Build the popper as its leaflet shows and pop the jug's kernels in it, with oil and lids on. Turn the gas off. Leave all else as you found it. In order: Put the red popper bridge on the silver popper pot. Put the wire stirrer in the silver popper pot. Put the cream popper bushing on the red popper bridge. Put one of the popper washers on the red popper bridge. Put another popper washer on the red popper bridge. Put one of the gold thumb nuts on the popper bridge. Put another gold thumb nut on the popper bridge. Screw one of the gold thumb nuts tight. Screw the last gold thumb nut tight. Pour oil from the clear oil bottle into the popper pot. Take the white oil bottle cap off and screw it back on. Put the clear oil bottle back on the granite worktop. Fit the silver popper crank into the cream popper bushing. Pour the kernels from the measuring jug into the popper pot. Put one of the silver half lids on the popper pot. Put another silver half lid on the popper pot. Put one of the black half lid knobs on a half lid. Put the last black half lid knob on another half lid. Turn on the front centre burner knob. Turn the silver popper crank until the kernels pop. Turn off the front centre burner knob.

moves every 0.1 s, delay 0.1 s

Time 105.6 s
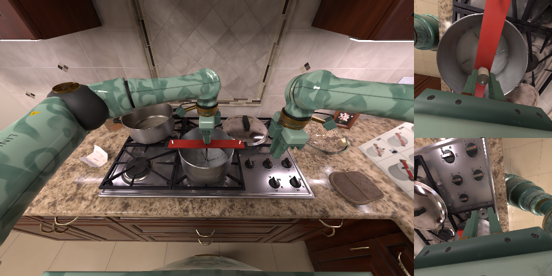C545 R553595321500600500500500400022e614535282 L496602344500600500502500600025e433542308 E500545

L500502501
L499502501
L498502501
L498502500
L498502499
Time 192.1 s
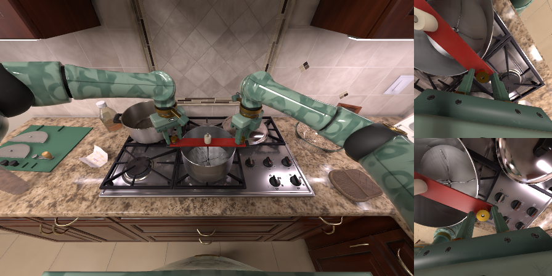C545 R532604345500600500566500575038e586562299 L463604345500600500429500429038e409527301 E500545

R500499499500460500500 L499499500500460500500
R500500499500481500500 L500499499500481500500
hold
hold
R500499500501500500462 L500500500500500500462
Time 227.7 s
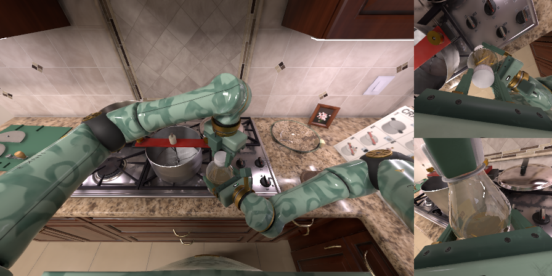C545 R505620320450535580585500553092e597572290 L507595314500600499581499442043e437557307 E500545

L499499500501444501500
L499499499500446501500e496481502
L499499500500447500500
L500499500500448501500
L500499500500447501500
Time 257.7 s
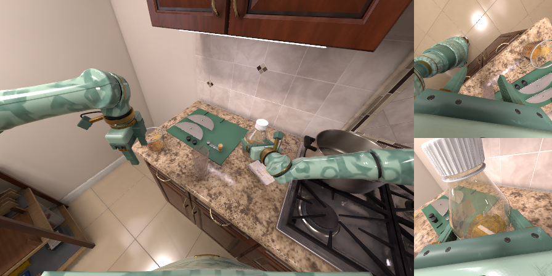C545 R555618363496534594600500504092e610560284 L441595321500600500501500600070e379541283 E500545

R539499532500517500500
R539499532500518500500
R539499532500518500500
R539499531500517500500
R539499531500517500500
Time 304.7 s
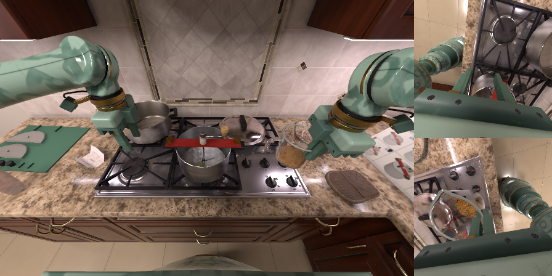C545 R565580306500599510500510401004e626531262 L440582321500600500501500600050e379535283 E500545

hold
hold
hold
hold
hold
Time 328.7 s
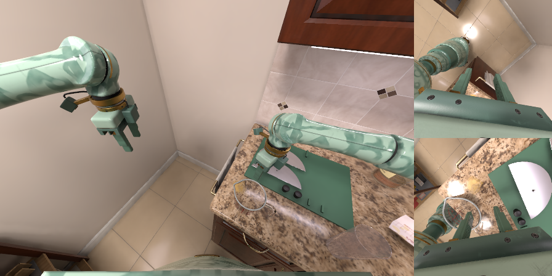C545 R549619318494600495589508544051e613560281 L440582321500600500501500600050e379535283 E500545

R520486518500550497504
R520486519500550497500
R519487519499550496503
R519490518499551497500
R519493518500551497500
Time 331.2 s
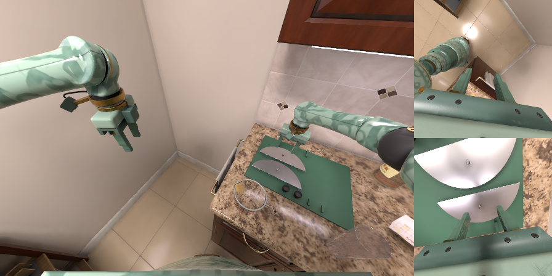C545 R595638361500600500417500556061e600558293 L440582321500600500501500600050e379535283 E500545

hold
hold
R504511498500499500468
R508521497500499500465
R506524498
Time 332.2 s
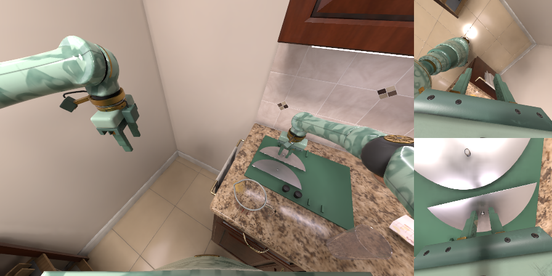C545 R597649360500600500417500555026e596564294 L440582321500600500501500600050e379535283 E500545

hold
R500500500500499500474
hold
hold
hold
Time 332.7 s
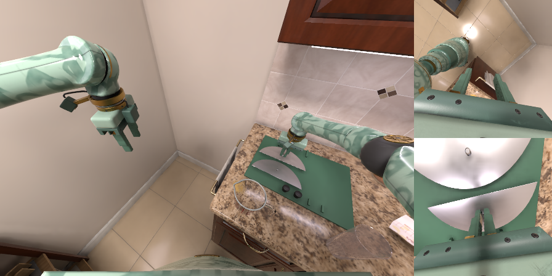C545 R597649360500600500416500555007e596564294 L440582321500600500501500600050e379535283 E500545

R500498499
R500490499
R501479500
R500467500
R500459499
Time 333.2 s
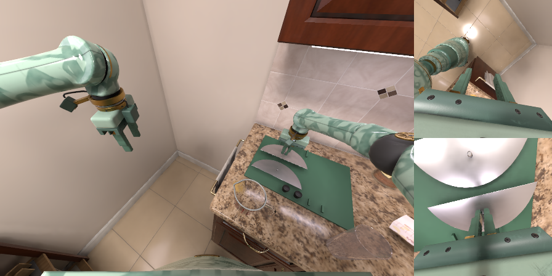C545 R597641360500600500416500555007e600560292 L440582321500600500501500600050e379535283 E500545

R500454499
R500452499e511472496
R500451499
R499451499500499500500
R496452496500493500500
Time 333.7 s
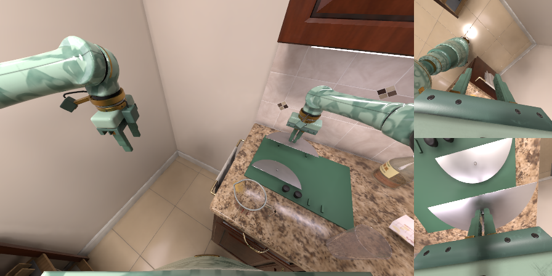C545 R597616360500600501416500554007e607546289 L440582321500600500501500600050e379535283 E500545

R492455492499484500500
R485466486499470500500
R479479480499458500500
R476490478500452500500
R476496477500451500500e509499491
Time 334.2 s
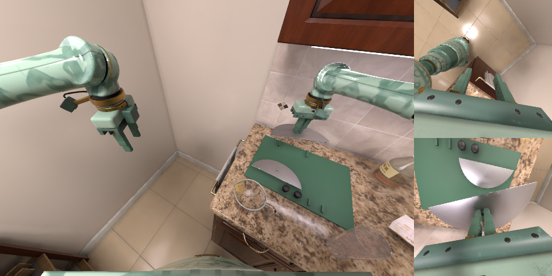C545 R588601352500600501400500498007e612541284 L440582321500600500501500600050e379535283 E500545

R476500477499452500500
R476500478499451500500
R475500478500451500500
R476499478500452500500
R476500477499451500500
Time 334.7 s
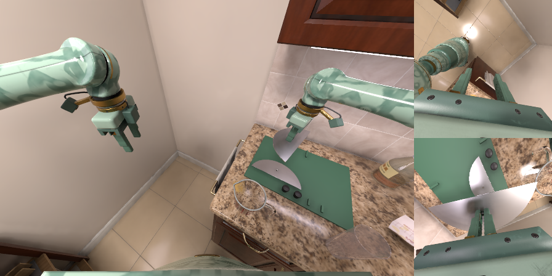C545 R576602341500600501439501421007e616543281 L440583321500600500501500600050e379535283 E500545

R475499478499451500500
R476499478500452500500
R477498478500452500500
R478495479500452500500
R479491481500452500500
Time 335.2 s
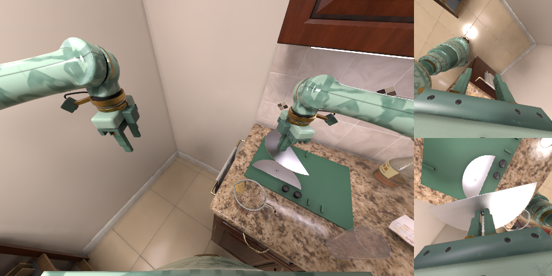C545 R563601330500600501524501403007e616546281 L440582321500600500501500600050e379535283 E500545

R482487483499452500500
R485483486499452500500
R487476489500452500500
R490470491500452500500
R492465492500452500500
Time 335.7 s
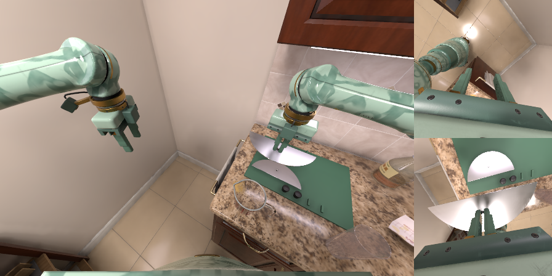C545 R555590323500600500591500459007e614544282 L440582321500600500501500600050e379535283 E500545

R494465493500455500500
R496477496500472500500
R499492499500490500500
hold
hold
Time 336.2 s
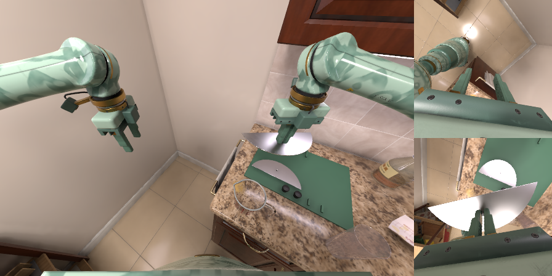C545 R553581321500600500600500501007e613541284 L440582321500600500501500600050e379535283 E500545

R500499499
hold
B499499499
B497493494
B494485487
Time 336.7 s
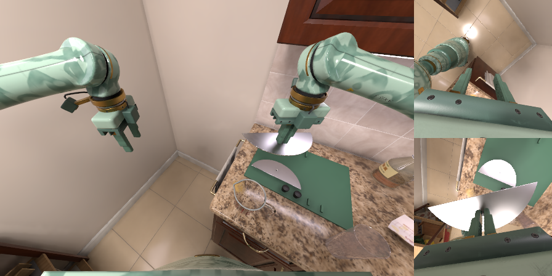C545 R554581321500600500600500501007e614541283 L440583321500600500501500600050e380535283 E500545

B490477481
B486471476
B484466471
B482462467
B481460465
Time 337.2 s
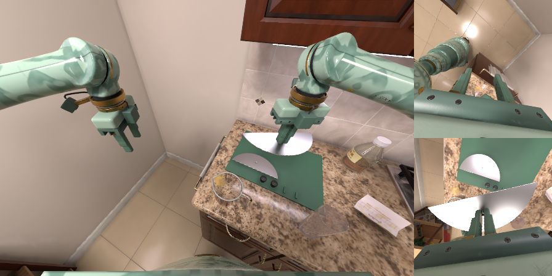C545 R553581321500600500600500500007e613541283 L440583321500600500501500600050e379535283 E500545

B480459465
B481459466
B482461467
B484466471
B487472476
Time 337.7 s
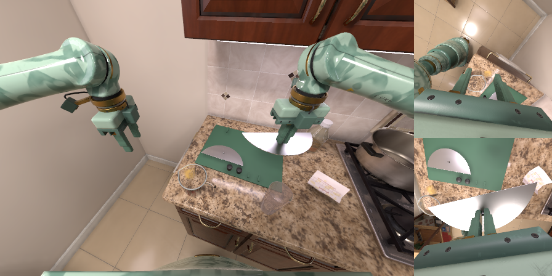C545 R553581321499600500600501500007e612541284 L439582321499600500501500600050e378535283 E500545

B490479482
B494487488
B497493494
B499493495
B498487490
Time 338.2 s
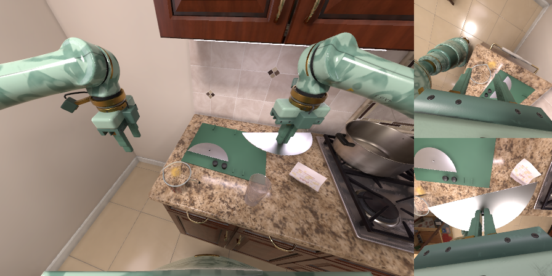C545 R554581321500600500600500501007e614541284 L440583321500600500501500600050e380535283 E500545

B497479483
B495470476
B493463471
R502500499 B492458467
B492455464
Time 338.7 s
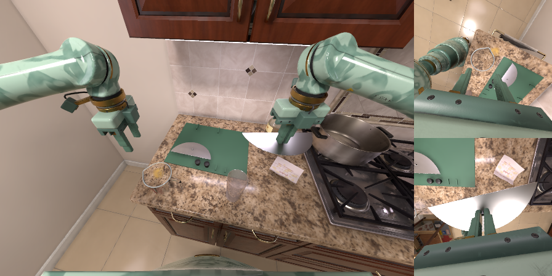C545 R553581321500600500600500500007e613541283 L440582321500600500501500600050e379535283 E500545

B492453462
B492454463
B492456466
B493461469
B495468474
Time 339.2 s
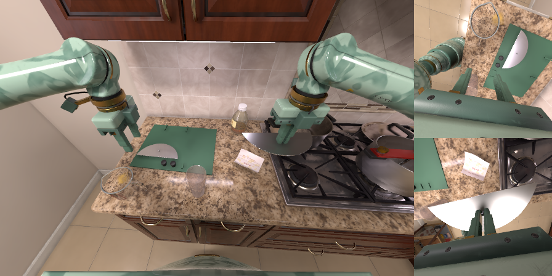C545 R553581321499600500600501500007e612541284 L439582321499600500501500600050e378535283 E500545

B496476481
B497484488
hold
hold
hold
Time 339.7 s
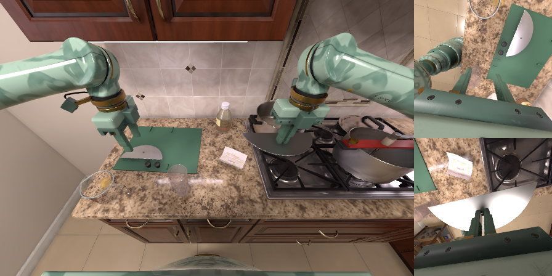C545 R553581321500600500600500500007e613541284 L440582321499600500501500600050e379535283 E500545

hold
hold
hold
hold
hold
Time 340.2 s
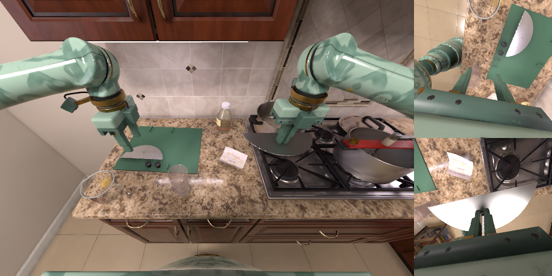C545 R553581321500600500600500500007e613541284 L440582321500600500501500600050e379535283 E500545

L490517514500486500500
L482534528500472500503
L478542534500466500500
L477542534501465500500
L477541533501465500500
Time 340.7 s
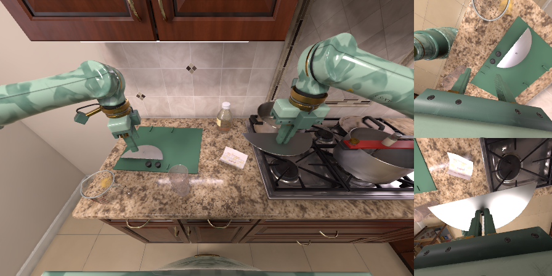C545 R553581321500600500600500500007e613541283 L431599334499600499458501591053e379543284 E500545

L478541534501465500504
L478542534501466500500
L477542535501466500500
L477541535502465500500
L477541535502465500503
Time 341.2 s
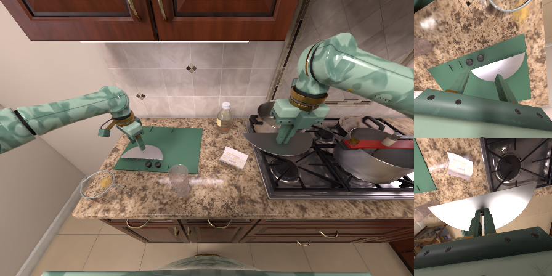C545 R553581321500600500600500500007e613541283 L419621352500600499412501548057e386553289 E500545

L478542534501465500500
L479540533501468500500
L485528524502480501500
L491516514502492501500
L496506506
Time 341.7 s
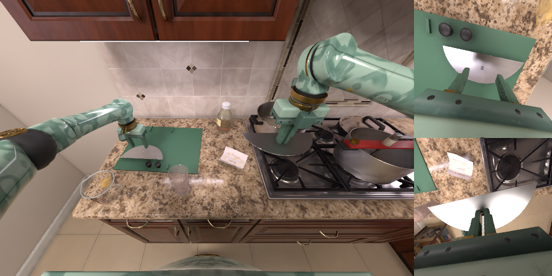C545 R553581321500600500600500500007e613541283 L410638365500600499400500506060e400562297 E500545

hold
hold
hold
hold
hold
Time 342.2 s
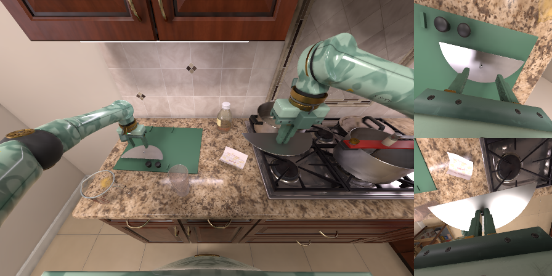C545 R553581321500600500600500500007e613541283 L410639366500600500400500506060e401563297 E500545

L500499501
hold
L501500500
hold
hold
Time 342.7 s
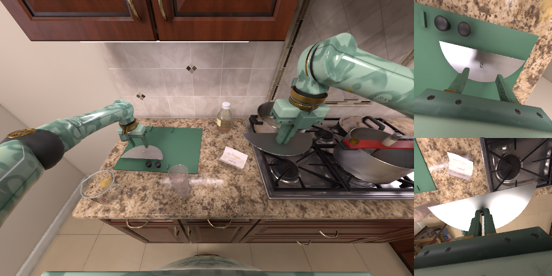C545 R553581321500600500600500500007e613541283 L410639366500600500400500506060e401563297 E500545

L502511498500500500468
L505521497500500500466
L505523497
L502519499
L500513499
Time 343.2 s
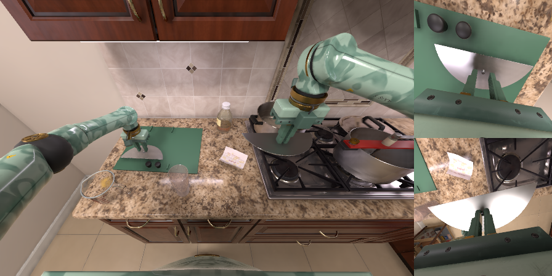C545 R553581321500600500600500500007e613541283 L411648365500600500400500506026e405568298 E500545

L500506499
L500502499
hold
L500500500
L500499500500500500474
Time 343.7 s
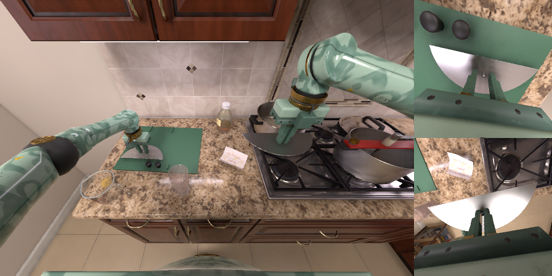C545 R553581321500600500600500500007e613541284 L411650365500600500400500506026e406569298 E500545

hold
hold
hold
L500498499
L500489499
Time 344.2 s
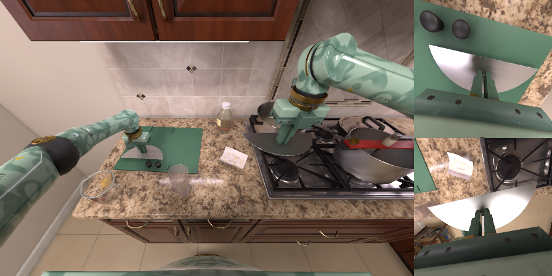C545 R553581321500600500600500500007e613541283 L412649365500600500400500506007e406569298 E500545

L499477500
L499465499
L500456499e481474497
L500451499
L500449499
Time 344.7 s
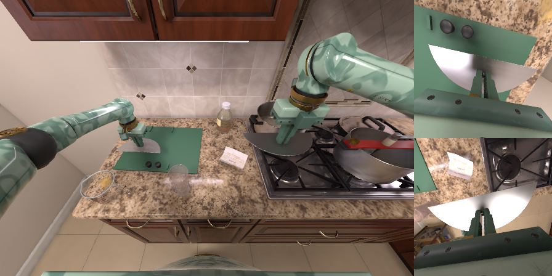C545 R553581321500600500600500500007e613541283 L411631365500600500400500506007e397558296 E500545

L501448499
L501448497
L506451490
L512457480500499500500
L521471465
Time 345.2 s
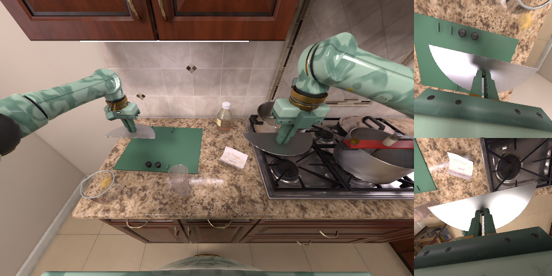C545 R553581321500600500600500500007e613541283 L414605361500600501400500505007e389546293 E500545

L528484454499498499500e476484480
L531486449
L532480448498498499500
L531473450498498500500
L530466453
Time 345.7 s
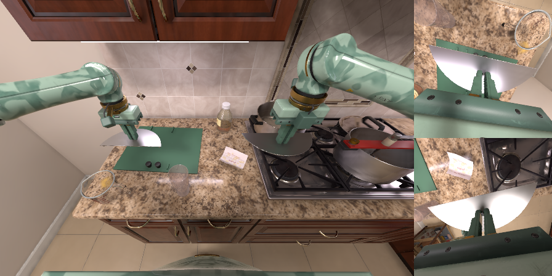C545 R553581321500600500600500500007e613541284 L430595337500600502400500502007e380537284 E500545

L529461454498499500500
L526463457498498500500
L516476473
L506491489
hold
